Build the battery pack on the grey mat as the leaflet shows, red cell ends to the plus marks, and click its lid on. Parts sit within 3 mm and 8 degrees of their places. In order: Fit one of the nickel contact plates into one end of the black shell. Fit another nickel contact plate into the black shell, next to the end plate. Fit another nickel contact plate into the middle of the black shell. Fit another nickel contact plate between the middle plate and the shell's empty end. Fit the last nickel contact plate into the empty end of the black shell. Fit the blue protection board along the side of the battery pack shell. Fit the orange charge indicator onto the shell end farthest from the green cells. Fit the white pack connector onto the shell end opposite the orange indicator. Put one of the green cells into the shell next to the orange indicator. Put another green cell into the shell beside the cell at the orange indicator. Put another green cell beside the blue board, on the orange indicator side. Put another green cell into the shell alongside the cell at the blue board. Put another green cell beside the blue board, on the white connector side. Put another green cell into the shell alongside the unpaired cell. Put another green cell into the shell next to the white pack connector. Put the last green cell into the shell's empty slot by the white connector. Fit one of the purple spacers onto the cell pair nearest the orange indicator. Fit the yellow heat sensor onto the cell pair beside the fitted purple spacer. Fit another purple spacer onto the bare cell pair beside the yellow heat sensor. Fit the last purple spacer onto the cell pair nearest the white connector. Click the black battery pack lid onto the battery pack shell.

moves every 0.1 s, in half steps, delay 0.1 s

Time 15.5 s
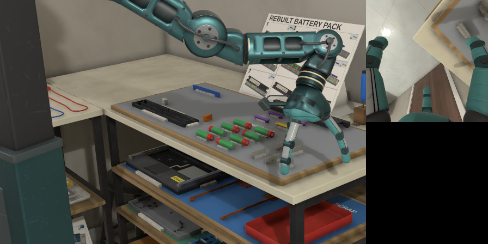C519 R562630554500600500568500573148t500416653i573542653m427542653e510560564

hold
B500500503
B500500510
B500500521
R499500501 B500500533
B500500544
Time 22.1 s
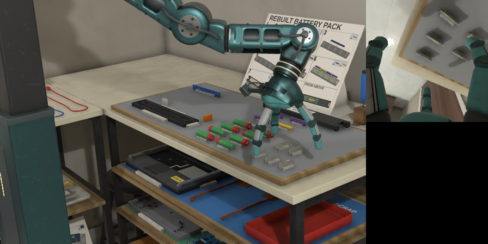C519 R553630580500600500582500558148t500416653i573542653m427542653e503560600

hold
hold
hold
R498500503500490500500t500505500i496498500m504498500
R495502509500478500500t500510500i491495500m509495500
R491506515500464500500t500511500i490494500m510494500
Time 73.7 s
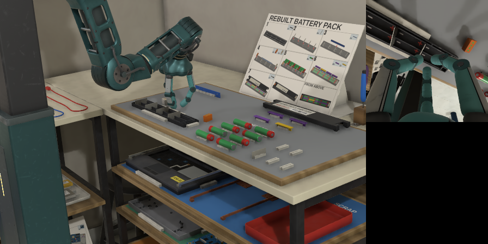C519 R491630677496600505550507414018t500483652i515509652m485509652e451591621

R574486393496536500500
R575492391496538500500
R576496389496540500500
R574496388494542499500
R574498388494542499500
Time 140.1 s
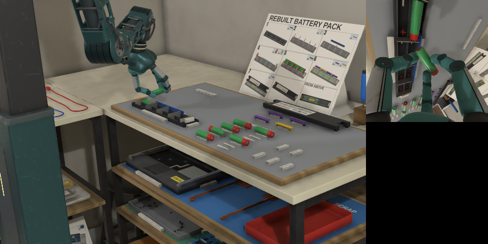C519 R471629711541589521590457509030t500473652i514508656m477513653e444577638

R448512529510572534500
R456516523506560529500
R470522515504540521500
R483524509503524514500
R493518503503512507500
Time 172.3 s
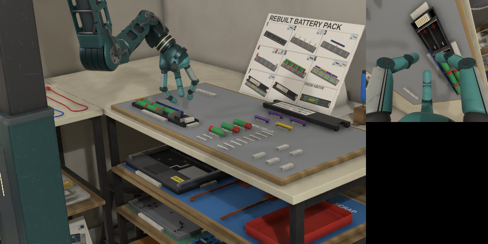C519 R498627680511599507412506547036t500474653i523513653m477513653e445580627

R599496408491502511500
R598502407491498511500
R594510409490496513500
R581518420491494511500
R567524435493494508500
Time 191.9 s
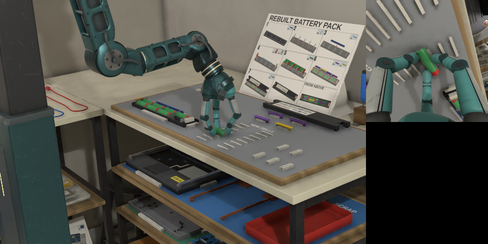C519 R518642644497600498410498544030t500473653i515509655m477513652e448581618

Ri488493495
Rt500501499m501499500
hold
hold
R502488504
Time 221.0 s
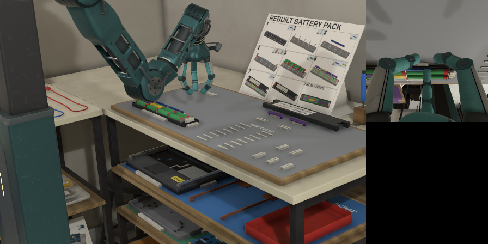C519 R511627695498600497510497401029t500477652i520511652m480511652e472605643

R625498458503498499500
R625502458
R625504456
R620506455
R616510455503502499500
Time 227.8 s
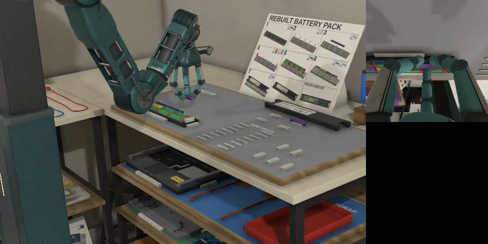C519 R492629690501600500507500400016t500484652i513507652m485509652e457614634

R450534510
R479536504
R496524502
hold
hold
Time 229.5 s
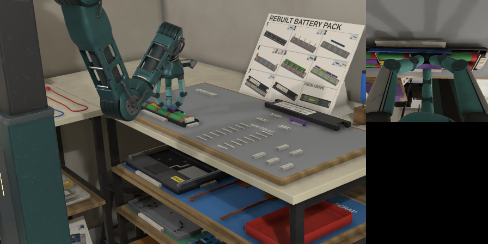C519 R483637692495600499509499400016t500484652i513507652m485509652e453615631

Rt500495501i505503501m497502500
Rt500495501i505503501
hold
Rt500499500
Ri502501500
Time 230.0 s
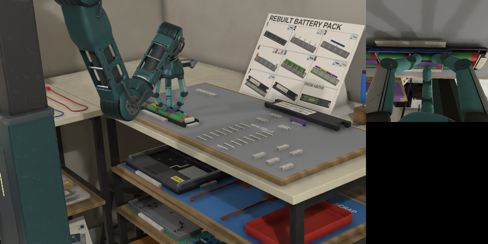C519 R483637692495600499509499400025t500478652i517510652m482511652e453615631

Ri502501501
Ri502501501
Ri502501501
R500502500
hold
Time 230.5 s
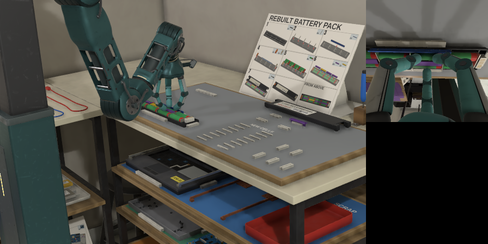C519 R483637692495600499509499400026t500479652i518511652m482511652e453615632

hold
hold
hold
hold
R500482500t500499500i503502501m499501500
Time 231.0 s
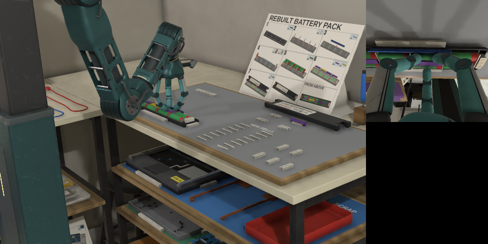C519 R483637692495600499509499400026t500479652i518511652m482511652e453615632

R507464497500502500500i504502501
R535458488500512500500i501501500
R566466479498526499500
R594474468498536499500i499499499
R614480458498542499500
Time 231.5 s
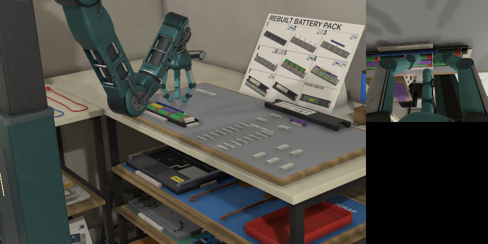C519 R494629688495600499493499400029t500478652i521512653m481511652e460613634

R623486455499544497500
R626492454498544496500
R624494453498544496500
R624496453498542496500
R622498452499540497500
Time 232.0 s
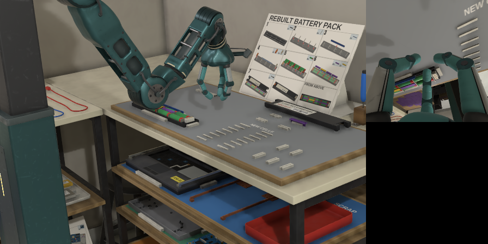C519 R526627676496600499456498410029t500478652i520512652m480511652e474607633

R623502450499540497500
R622504448500538496500
R622506448499536495500
R620510448499536497500
R613514451500534496500
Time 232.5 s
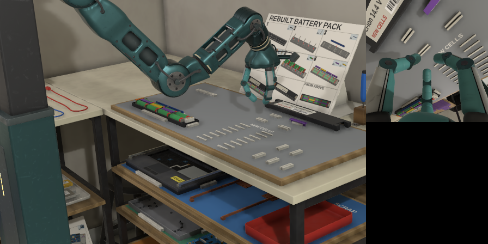C519 R558628663497600500428498430029t500478652i520512652m480511652e490597630

R598518456500528496500
R580524464500522493500
R547530479
R521534492500506496500
R504524500
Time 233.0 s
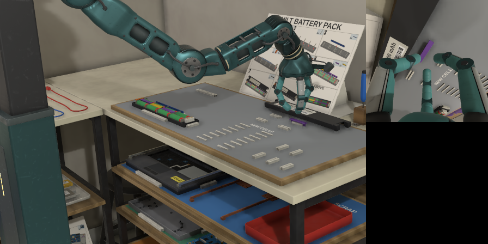C519 R575634655499600500418500443029t500478652i520512652m480511652e498591627

hold
hold
hold
R502506501
R502512501
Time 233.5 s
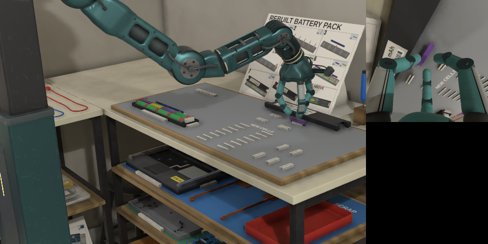C519 R575636655500600500417500444029t500478652i520512652m480511652e498591627

R500516500
R500516500
R500512500
R502506501
R503504502
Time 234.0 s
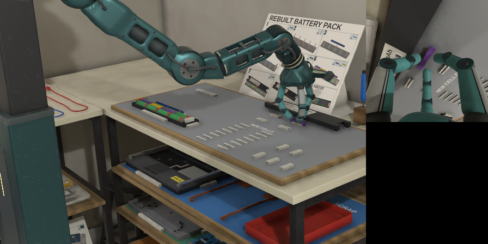C519 R575639655500600500417500444029t500478652i520512652m480511652e498591627

R507502504
R509500505
R510498506
hold
Rt500499500
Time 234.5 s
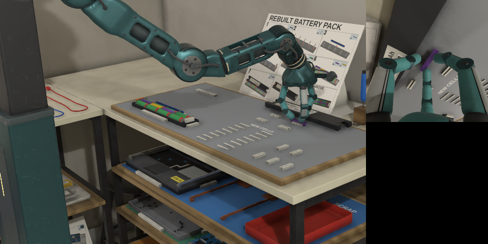C519 R577640656500600500417500444029t500478652i520512652m480511652e499589628

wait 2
R495504497
R490508494
R488510493
R491512495
R497512498i500500501
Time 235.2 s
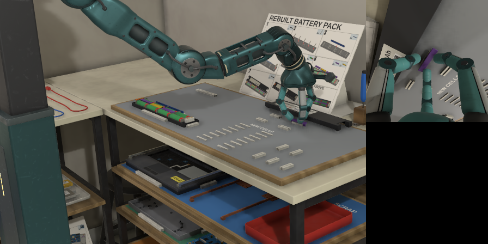C519 R575641655500600500417500444029t500477652i520511652m481511652e497592627

R500508500
R500506500
hold
R500502500
hold
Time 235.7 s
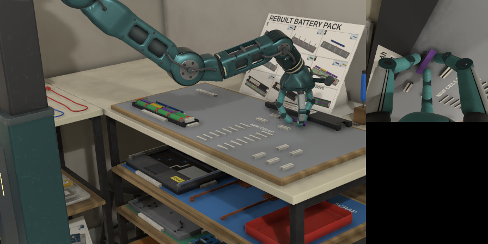C519 R575643655500600500417500444029t500477652i520511653m481511652e497592627

hold
Rt500504500i495497499m503498500
hold
Rt500504500i495497500m504498500
Rt500504500i497498500m504498500
Rt500501500i499499500m501499500
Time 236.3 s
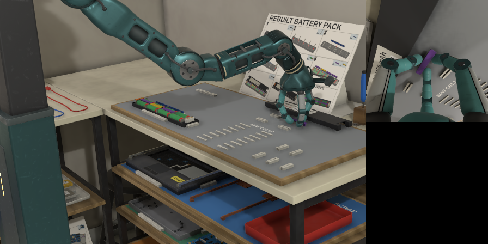C519 R575643655500600500417500444021t500481652i516509653m484509652e497592627

R499502502t500503499i495497498m505497498
Ri495497497
Rt500504499i494497498
hold
hold
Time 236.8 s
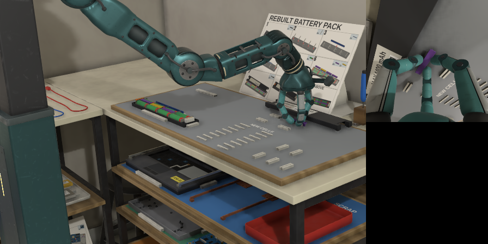C519 R575643655500600500417500444016t500483653i514508652m486508652e497592627

Ri496498498
hold
hold
R500482500
R502462501497498501500
R501450505493486500500
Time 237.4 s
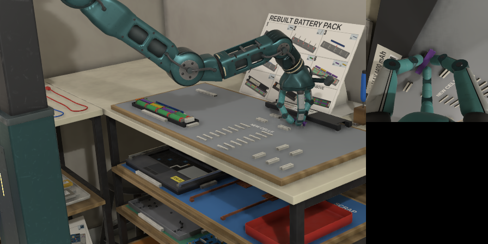C519 R575640655500600500418500443016t500482653i513508652m486508652e497592627

R498454511487470502500
R497468517477448503500
R494486522470430503500
R493494526469418505500
R493496526472414504500
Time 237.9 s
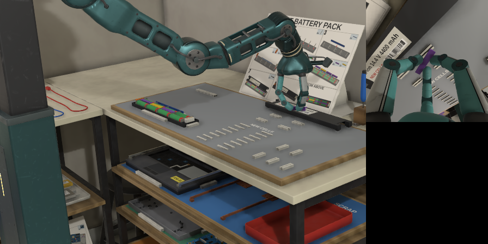C519 R574632658502598483447487416016t500482653i513507652m487508652e502583633

R496496526475412503500
R493498524478412505500
R495496525480412507500
R495498525483412506500
R495500525487410506500
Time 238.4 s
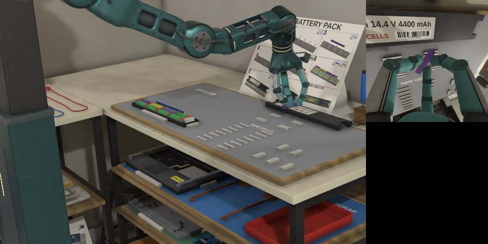C519 R573632664518593469521466408016t500482653i513507652m487508652e506574640

R493500524489410507500
R494496522490410508500
R491498523493410508500
R491498523496410507500
R489498522496408507500
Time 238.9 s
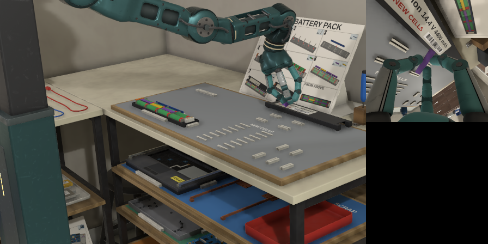C519 R572631670533593483581463455016t500482653i513507652m487508652e507567644

R489498522496408507500
R487500522497410505500
R485498521497410505500
R483500520497410505500
R483498520495408504500
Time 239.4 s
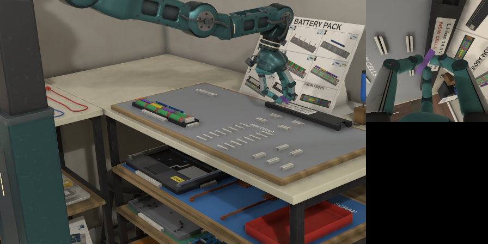C519 R569631677532594508589467530016t500482653i513507652m487508652e507564647

R479498520494408506500
R476498521492410505500
R474498520490410505500
R469500516487410506500
R465500516486410508500
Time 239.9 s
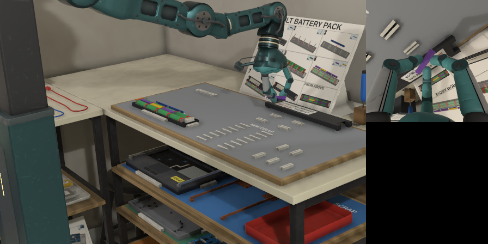C519 R563631682514597522540474588016t500482653i513507652m487508652e504566652

R457502514486410508500
R452500513486412508500
R442500512483412509500
R434500509484412507500
R427502505489414507500
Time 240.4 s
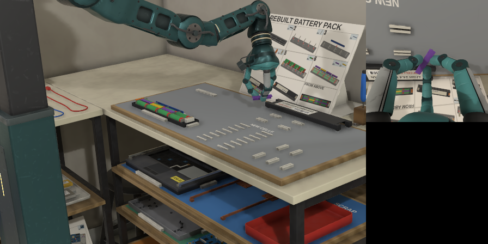C519 R550631685493599511466487593016t500482653i513507652m487508652e494579655

R423502500491418507500
R420500497495422504500
R418502493498426503500
R417502490502428501500
R411502489503426499500
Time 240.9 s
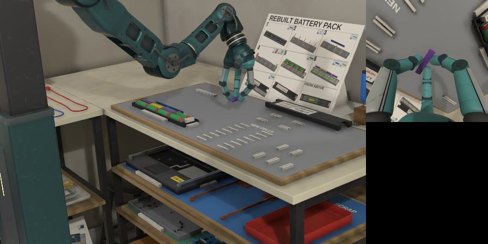C519 R530631684487599498414490550016t500482653i513507652m487508652e476599650

R406502486505424499500
R403502484507422497500
R397504480509418493500
R395504477510416492500
R404506477510424492500
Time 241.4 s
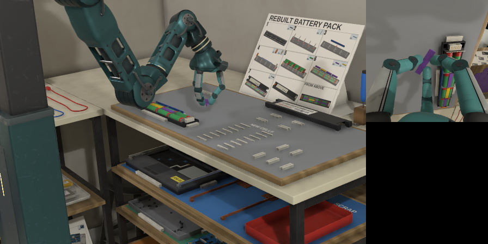C519 R505632680494600496402494481016t500482653i513507652m487508652e456614635

R420508482507436492500
R449518488505460496500
R475524495503480499500
R491520499502492501500
hold
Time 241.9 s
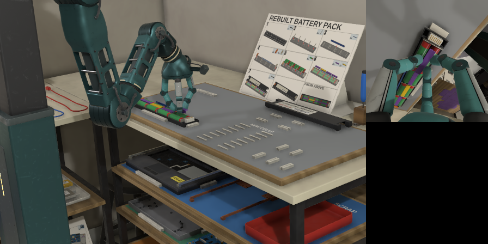C519 R490636676500600500417500444016t500482653i513507652m487508652e445618623

hold
hold
R501502498503502499500
R502504497504502498500
R502504497
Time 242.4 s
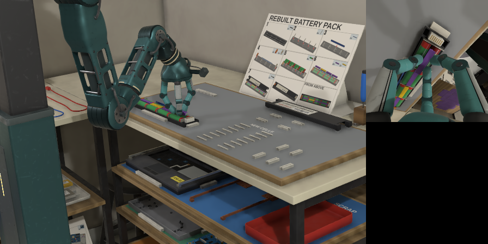C519 R490637676501600501417501444016t500482653i513507652m487508652e444618622

R501504498
R500504500
R500504500
hold
hold
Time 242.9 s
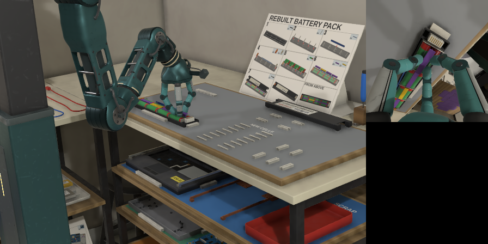C519 R490637676501600502417502444016t500482653i513507652m487508652e444619621

hold
Rt500502499i498499499m501499499
Rt500499500i499500500m501500500
Ri501501500m499501500
Rt500499500i502501500m498501500
Rt500498500i503501500m497502500
Rt500498500
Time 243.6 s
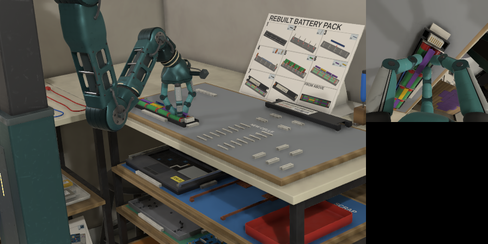C519 R490637676501600502417502444019t500480653i514508652m485508652e444619621

Ri502501500
Ri502501500m499501500
Ri502501501m499501501
hold
Rt500500499
Ri501501500m499500500
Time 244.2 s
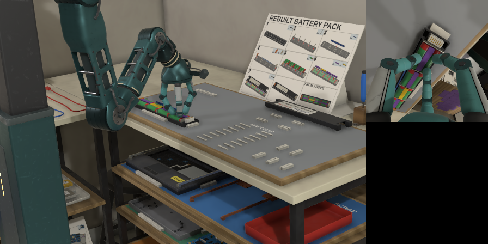C519 R490637676501600502417502444025t500479653i517510652m482510653e444619622

hold
hold
hold
hold
hold
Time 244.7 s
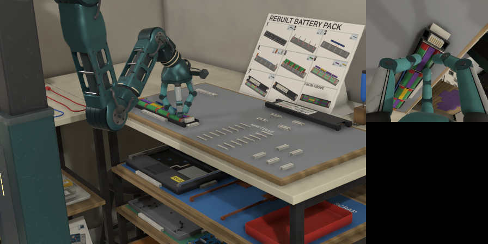C519 R490637676501600502417502444026t500479652i518510652m482511652e444619622

hold
hold
hold
hold
R500490500
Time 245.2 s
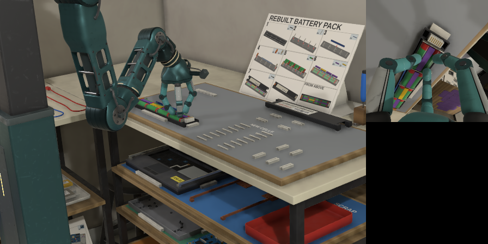C519 R490637676501600502417502444026t500479652i518510652m482511652e444619621

R500480500
R500474500
R500474500
R500474500
R500478500
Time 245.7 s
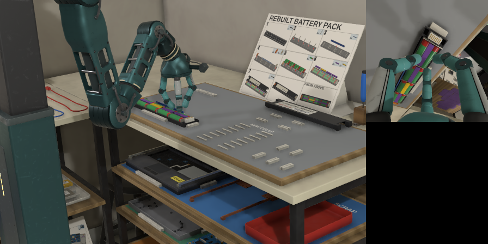C519 R490631676501600502417502444026t500479652i518510652m482511652e446618625

R500486500
hold
R500498500
hold
B500500498
B503500489
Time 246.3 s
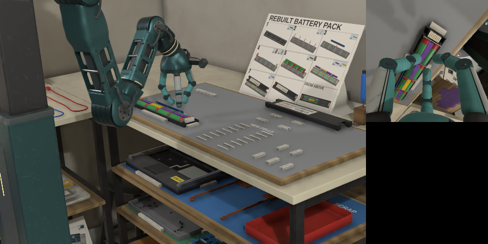C519 R490630676501600502417502444026t500479652i518510652m482511652e447618626

B507500471
B511500453
B513499443
R503502499 B513499442
B511499452
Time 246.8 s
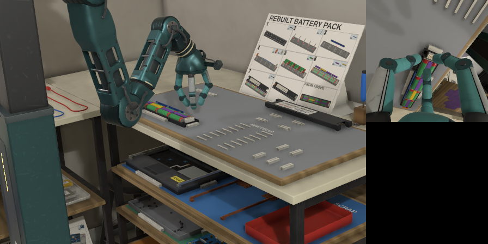C519 R506630667501600501409502458026t500479652i518510652m482511652e456618624

B507500470
hold
R497498503
hold
hold
